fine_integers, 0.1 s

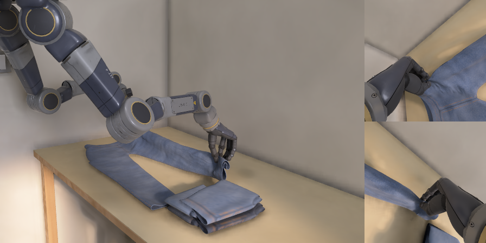R 631 -225 82, 0 0 -100, 100 0 0, 0, tips 15 34 124, 21 48 125, 3 45 125, -12 47 121, -28 49 109. L 614 279 84, -1 0 -100, -100 0 1, 0, tips 15 -32 123, 21 -47 124, 3 -45 124, -12 -47 122, -28 -49 110. Base. Camera -256 -1179 533, 59 77 -24, 80 -60 1
63119,-22503,8237,22211,22211,-27,0,1547,3414,12366,2091,4822,12497,270,4523,12490,-1243,4666,12120,-2756,4892,10873,61353,27853,8377,22198,-22175,-77,0,1534,-3247,12315,2056,-4686,12447,294,-4486,12410,-1237,-4704,12190,-2804,-4890,10966,0,0,0

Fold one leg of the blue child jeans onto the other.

63118,-22524,8241,22213,22213,-38,0,1936,6759,10766,1870,2860,11503,541,3707,12024,-1241,4705,12117,-2773,4941,10920,61353,27872,8379,22187,-22174,-85,0,1936,-6390,10913,1872,-2792,11515,522,-3743,11969,-1236,-4783,12190,-2795,-4886,10966,1,0,-3
